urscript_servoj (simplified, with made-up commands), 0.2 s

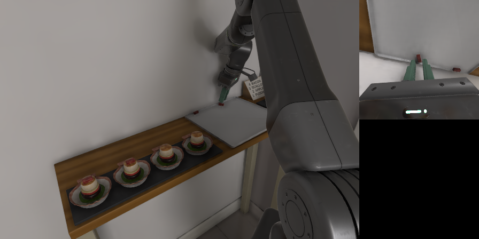R joints 50 59 52 15 60 -60, 498 -537 40, 27 2 -96, -6 100 0, 16. Torso joints 482. Base. Camera 104 265 443, 54 -68 -49, -80 -60 -6
servoj([0.8659, 1.0278, 0.9090, 0.2573, 1.0501, -1.0386])
rq_move(217)
set_torso([0.482])
set_base([0.000, 0.000, 0.0000])

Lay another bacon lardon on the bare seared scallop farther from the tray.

servoj([0.8665, 1.0455, 0.9177, 0.2612, 1.0241, -1.0466])
